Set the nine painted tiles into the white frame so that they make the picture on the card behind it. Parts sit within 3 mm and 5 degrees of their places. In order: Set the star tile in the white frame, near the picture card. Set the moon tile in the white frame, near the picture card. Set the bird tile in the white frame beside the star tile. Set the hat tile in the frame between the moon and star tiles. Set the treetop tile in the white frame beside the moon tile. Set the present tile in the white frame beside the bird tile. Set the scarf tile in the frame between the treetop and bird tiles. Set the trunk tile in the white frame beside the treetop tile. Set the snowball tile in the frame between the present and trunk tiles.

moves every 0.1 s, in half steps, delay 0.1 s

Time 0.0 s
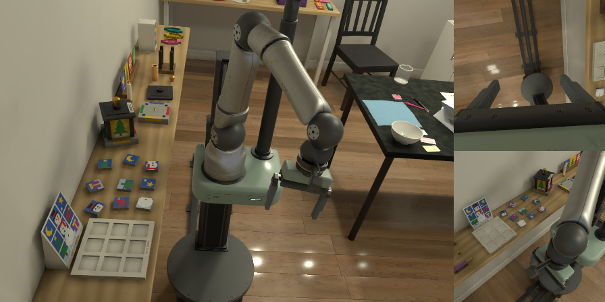C538 R556665407486598487401487505110e526587494

hold
B496500500
B487500500
B475500500
B463500500
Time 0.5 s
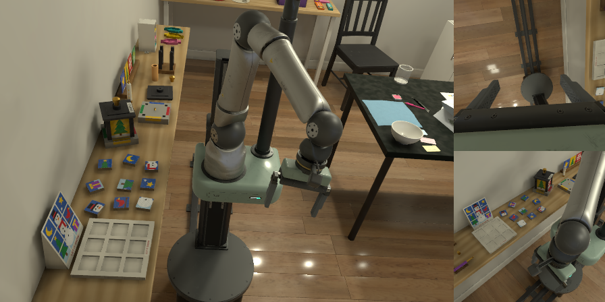C538 R556665413486598487401487505110e526587500

B453499500
B446499500
B441500500
B438500500
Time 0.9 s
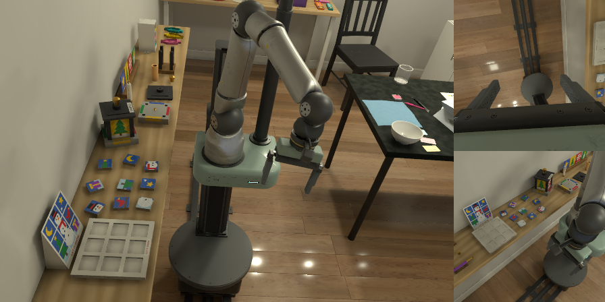C538 R555665433486598487401487505110e525587516

B438500500
B440500500
B446499500
B453499500
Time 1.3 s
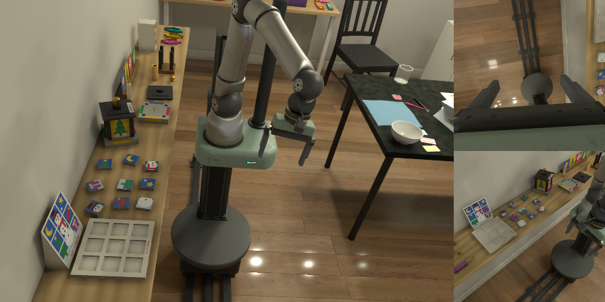C538 R555665460486598487401487505110e525587544

B463500500
B474500500
B486500500
hold
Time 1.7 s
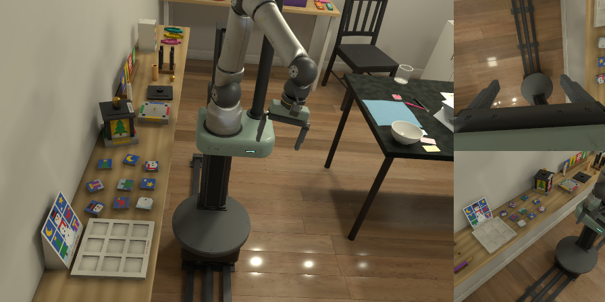C538 R555665476486598487401487505110e525587563

hold
hold
hold
hold
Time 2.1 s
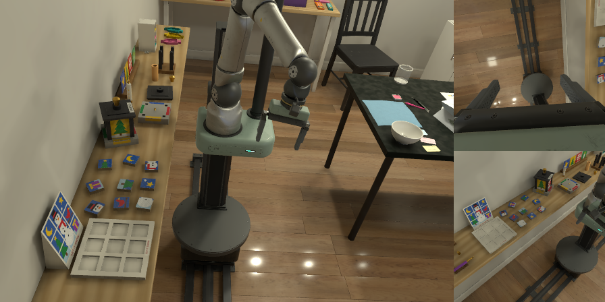C538 R555665475486598487401487505110e525587562

hold
R490504501500504500460
R475510502502510499460
R453520504501520497464
R431528507501530497500
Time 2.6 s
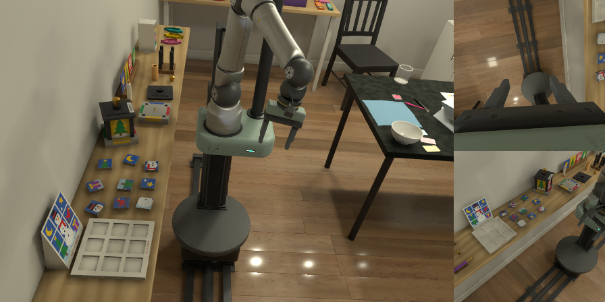C538 R551667476486598488401487511066e524587563

R410536508502540495500
R395544509502546495500
R389548511502546495500
R389546511502548495500
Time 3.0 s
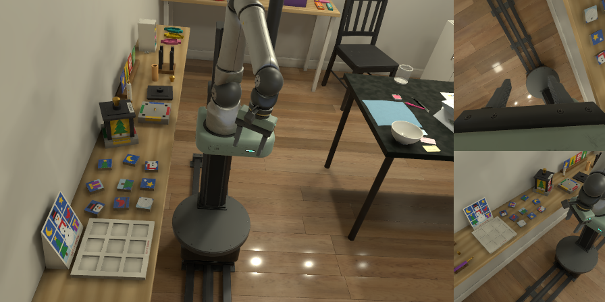C538 R527677478487599495411491545066e520587564

R389548511502548495500
R389550511501546496500
R389550511500546494500
R389550511500548494500
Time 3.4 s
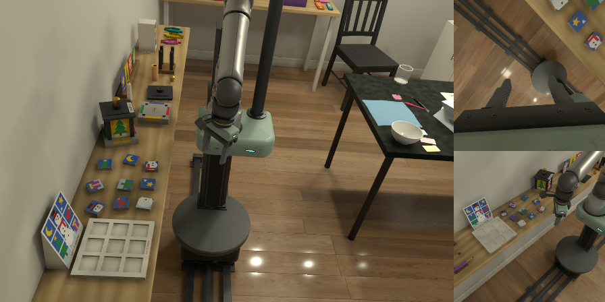C538 R502688480492600501433494574066e518588559

R391550509499548496500
R391552509499546496500
R391556510498546494500
R393556510496546495500
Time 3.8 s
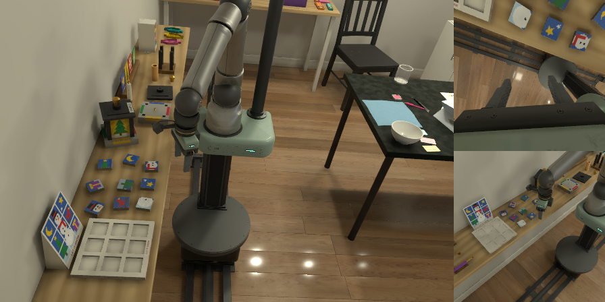C538 R477700482497600502464497593066e514591547

R401554509497542497500
R414554509497536499500
R432550507497528499500e473526448
R449542505497522499500e478524457
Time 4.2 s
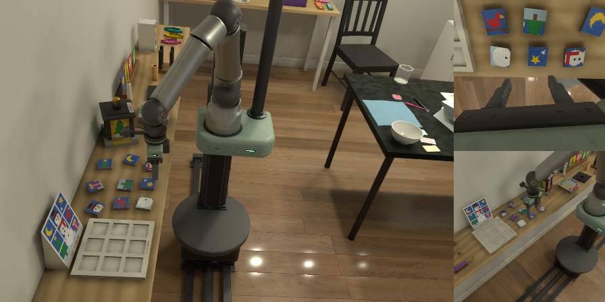C538 R458712484499600501492499600066e507596534

R471532502499512498500
R486522503500506500500
R496510499
hold
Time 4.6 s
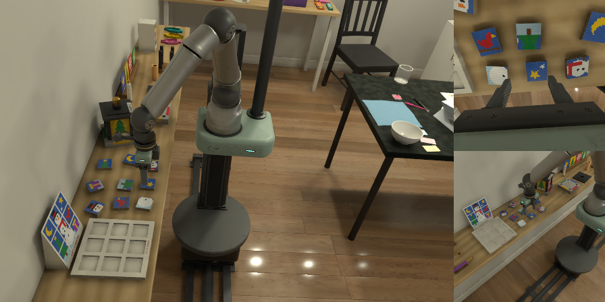C538 R454717485500600500498500600066e505599530

hold
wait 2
R500516506
R503532514
R502538516
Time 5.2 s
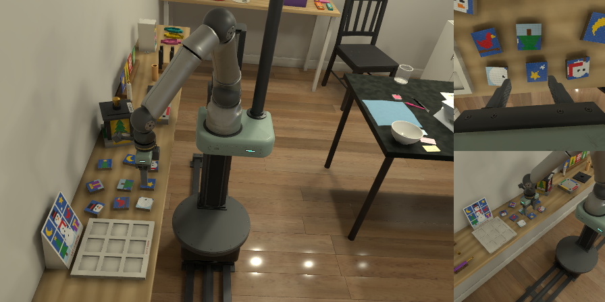C538 R454720485500600500498500600066e504600528

R503538516
R502536512500502500500
R501532508
R499524504
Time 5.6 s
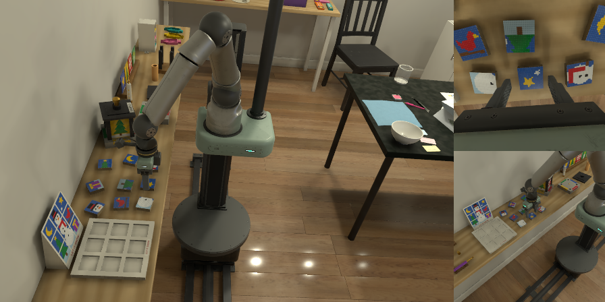C538 R454728489500600500499500600066e501602525

R499516503
hold
hold
R502500499500500500469
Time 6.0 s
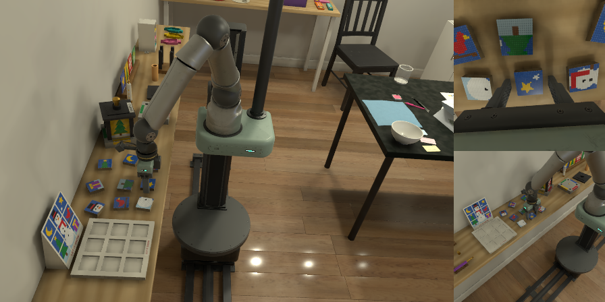C538 R454731489500600500499500600066e500603524

hold
hold
hold
hold
hold
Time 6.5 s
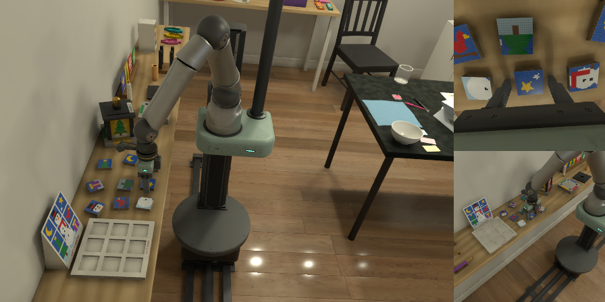C538 R454731489500600500499500600052e500603524

hold
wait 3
R500488500
R499474498500502500500
R495462493500514500500
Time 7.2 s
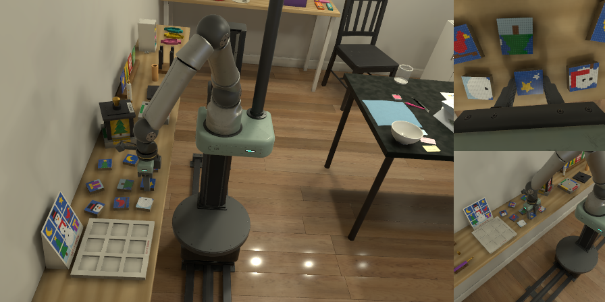C538 R454730489500600500499500600047e501602525

R490456484500528500500
R486462473500544500500e519500493
R482474466500556500500e517510477
R480482462500562500500e513516470
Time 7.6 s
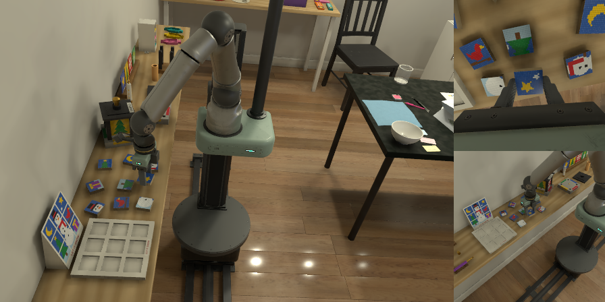C538 R452721484500600500526500597047e505602525

R479486465500564500500e510518469
R481488464500562500500e508520468
R480492462500562500500e508524468
R480494462500562500500e507526466
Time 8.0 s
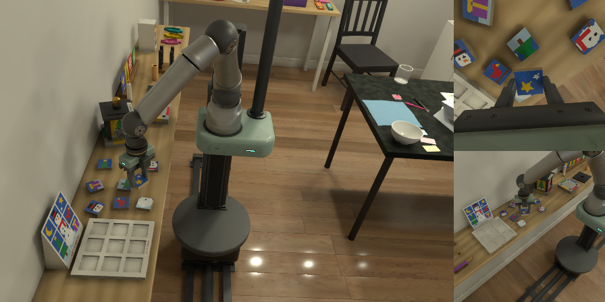C538 R448717476500600500568500574047e507606518

R479494465498562501500e507526466
R479494465498564501500
R479496465500564500500
R480498462500562500500
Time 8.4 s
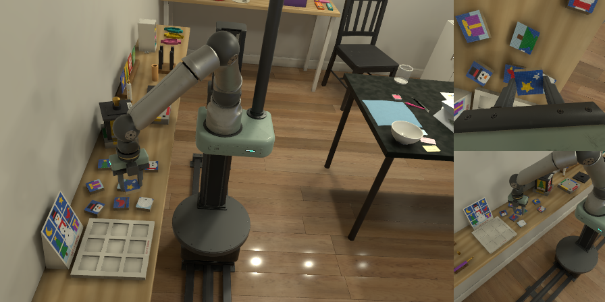C538 R443716468500600500594500533047e508613510

R480500462500562500500
R479500465500562500500
R481500464500562500500e503538465
R481500464500562500500
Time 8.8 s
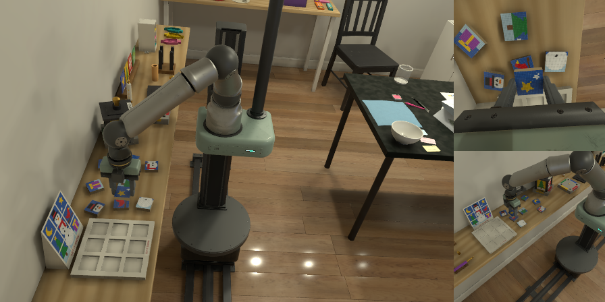C538 R438716460500600500599500485047e508621502

R480504462500562500500
R479504465500562500500
R479504465500562500500
R479504465499560503500
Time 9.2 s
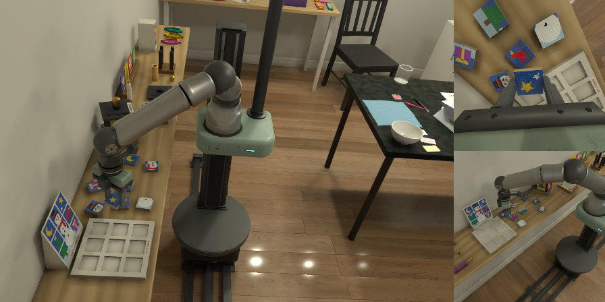C538 R434716452500600501581500441047e506629496

R481506464498560501500e491544475
R484508465500562500500
R479510465500560500500
R481508469500556500500
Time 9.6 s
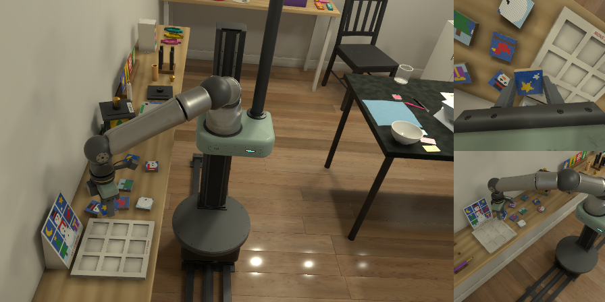C538 R430718444500600501545501411047e503639491

R484512472500552500500
R487514475498542501500
R491514480498532501500
R493512487500520500500
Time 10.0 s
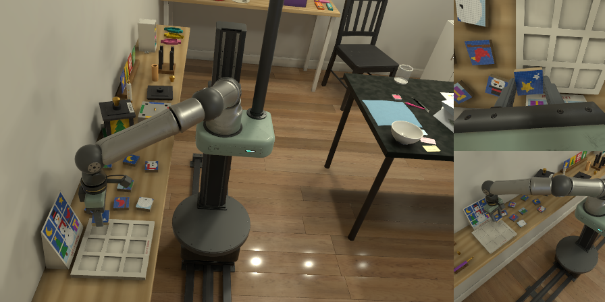C538 R427721438500600500510500401047e499646489

R495512493500512500500
R497508499
hold
hold
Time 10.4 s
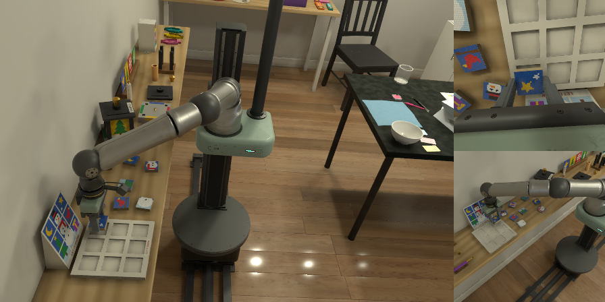C538 R426723436500600500502500400047e498648488

hold
R500508500
R498518501
R498520501
R498516501
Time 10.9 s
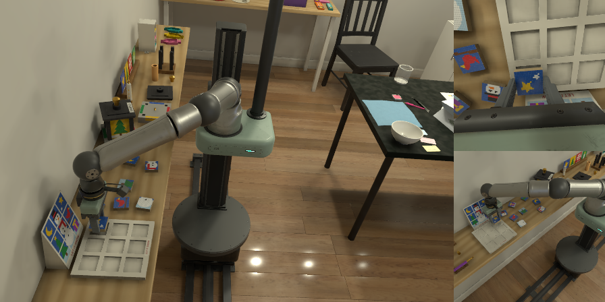C538 R426725436500600500502500400047e498649488

R500512500
R500510500
R500510500
R500510500
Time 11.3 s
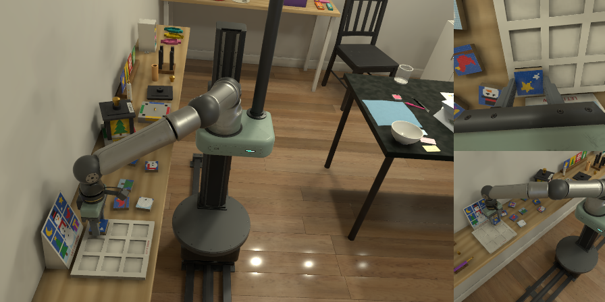C538 R426728436500600500502500400047e497650487

hold
hold
R500502500500500500510
R500502500500500500505
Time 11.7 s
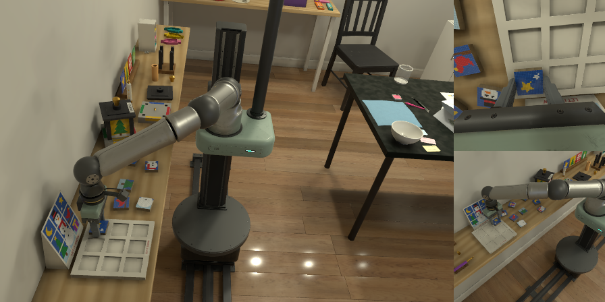C538 R426729436500600500502500400054e497650487

hold
hold
R500494500
R500482500e506498500
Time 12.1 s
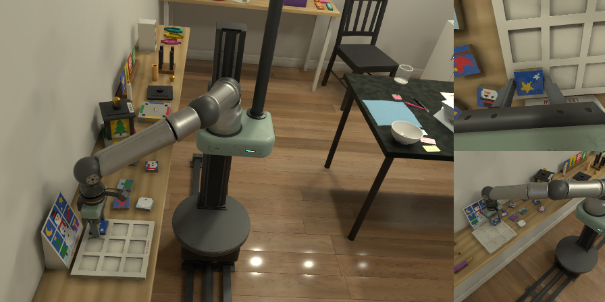C538 R426729436500600500502500400052e497650487

R500466506499494498514
R502456518501482496500
R501454534503468490500
R503462545504454486500
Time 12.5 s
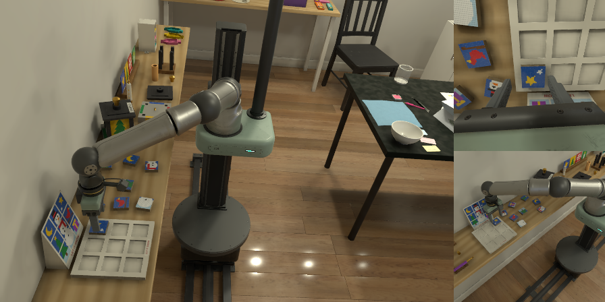C538 R426721439503600500512500401066e498647489

R504474554504444482500
R505480557506442481500
R505486557509442484500e489484510
R506488559512442485500e494490506
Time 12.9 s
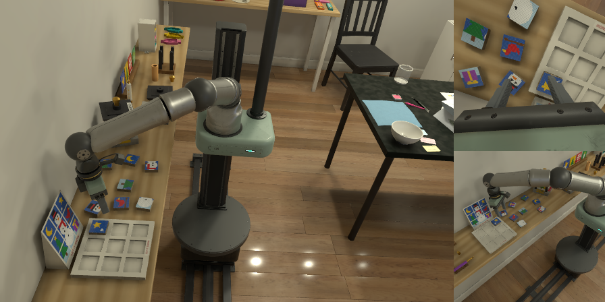C538 R427715451514599508552500414066e494639493

R505490557514440487500e496490508
R504492560514440487500e502490506
R506494559515442488500
R505496557518440492500
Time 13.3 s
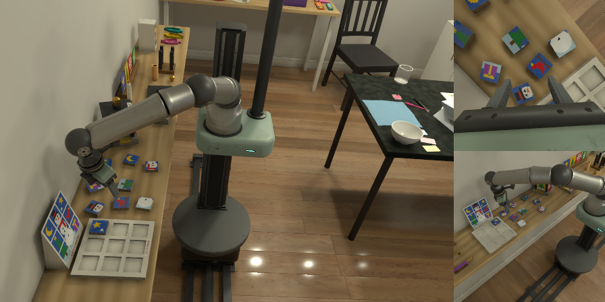C538 R428713466516595527587500451066e494635495

R506496559519440493500
R504498560520440495500
R504498560518440498500
R506500559519440500500e553476505
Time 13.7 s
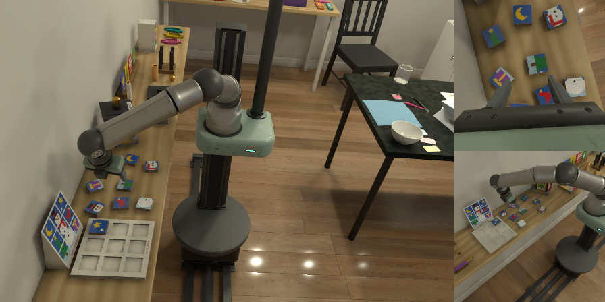C538 R429713478504590543600500490066e499632496

R506500559520440502500
R503502558521438505500
R504502560520438508500
R506504559518440509500
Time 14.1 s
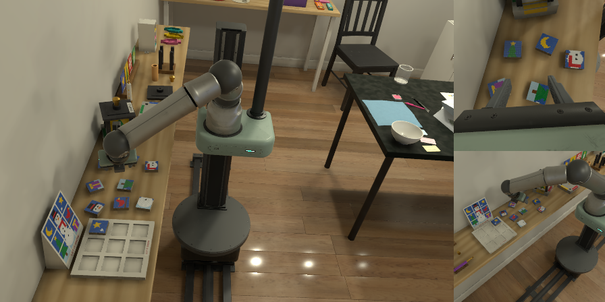C538 R430713493475581553591500542066e515623500

R505506557516442509500e570470524
R503508558515442512500e572478524
R505508557512442515500e572484524
R505510556510444516500e574496517
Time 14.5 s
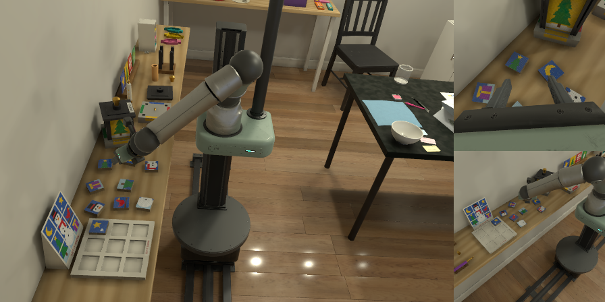C538 R431715506446572543563500578066e530618505

R505512551509448514500e573514502
R503514545507454514500e571532490
R502514537504462511500e559544481
R503516527503470509500e547550477
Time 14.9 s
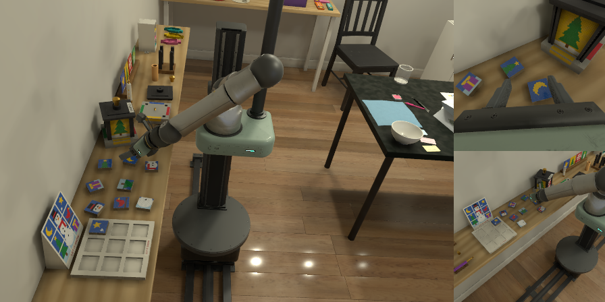C538 R432718517427564524531500595066e545624504

R502514518503480508500
R501514510501490502500
R499510504500496500500
hold
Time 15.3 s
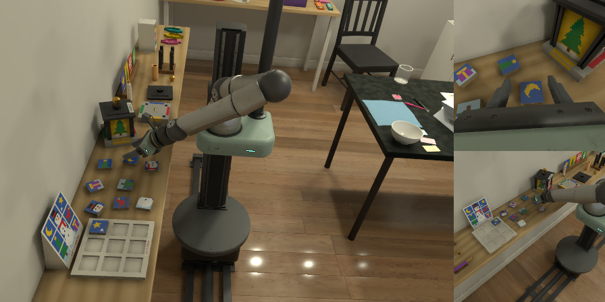C538 R432721519423562517521500598066e549630501

hold
hold
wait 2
R500514500
R500526500
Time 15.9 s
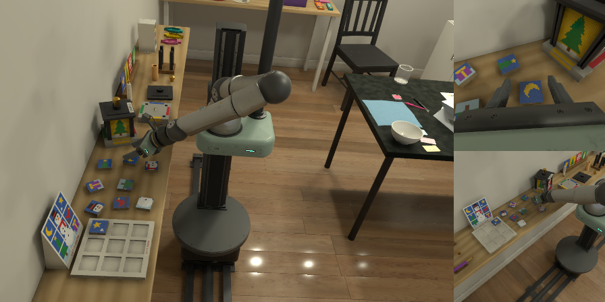C538 R432721520423562517521500598066e549632499

R500530500
R500528500e500532481
R500522500e499524485
R500516500498498501500e499516492
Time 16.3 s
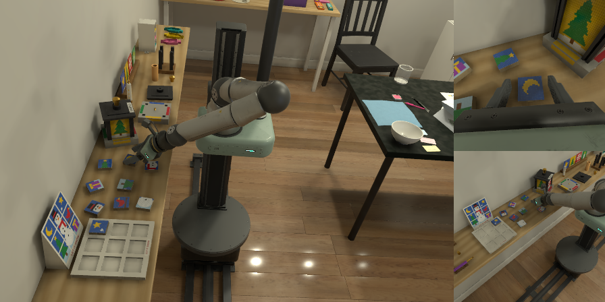C538 R432727520423562517521500598066e549638496

Re499506496
hold
hold
R500500500502500499469
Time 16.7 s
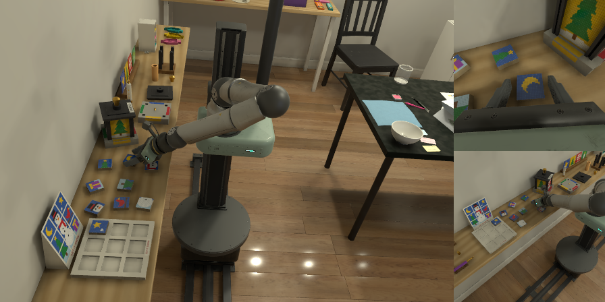C538 R432729520423562516521501598066e549640495

hold
hold
hold
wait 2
R500488500
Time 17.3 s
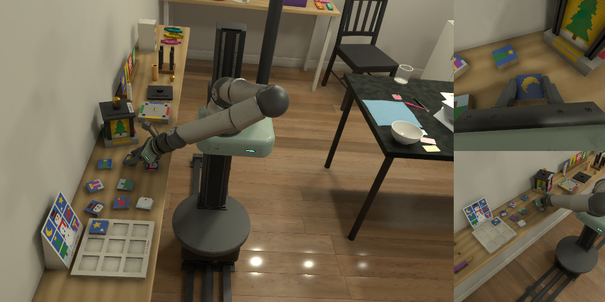C538 R432729520423562516521500598046e549640495

R501474497
R501458485498494501500
R498446465498484501500
R496448434501470502500
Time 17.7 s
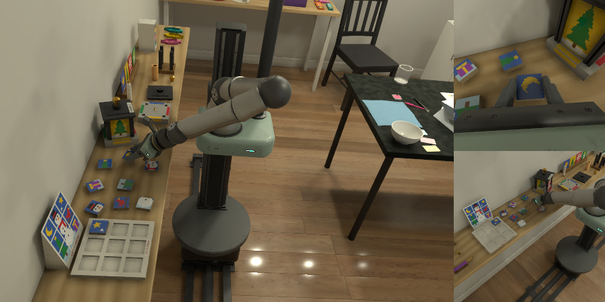C538 R432722517422562513517500599046e550634499

R493458407501458502500
R495468396500454500500
R495478394500452500500
R494484392500452500500e482492498
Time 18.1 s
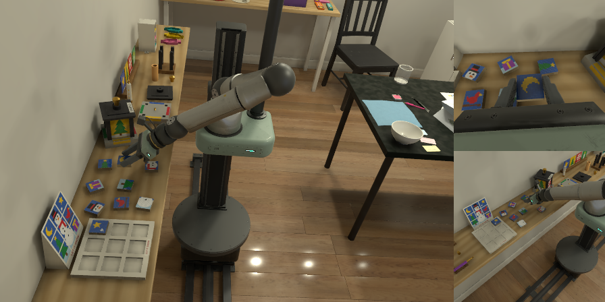C538 R431713494423561485481500598046e552626505

R494488392500452500500e473492495
R494492392500450500500
R494496392497450499500
R494498392497450499500
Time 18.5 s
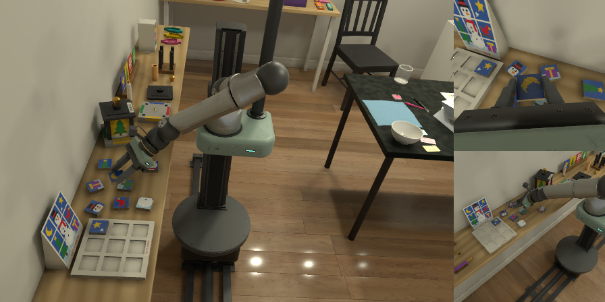C538 R430711469434562458446500584046e544626502

R494500392500450500500
R494502392500452500500
R494504392499452498500
R495506394499450498500
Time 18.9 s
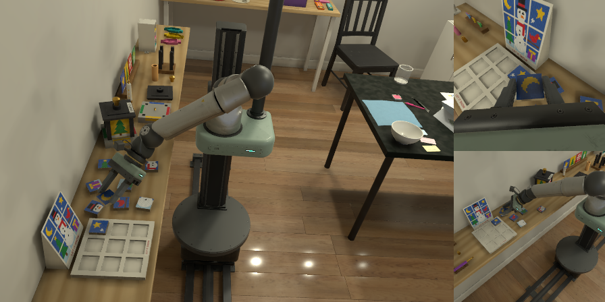C538 R428711445454562436419500558046e532628497

R495510394500452500500
R493514394500452500500
R493516396499452498500e426552469
R494518405497456499500
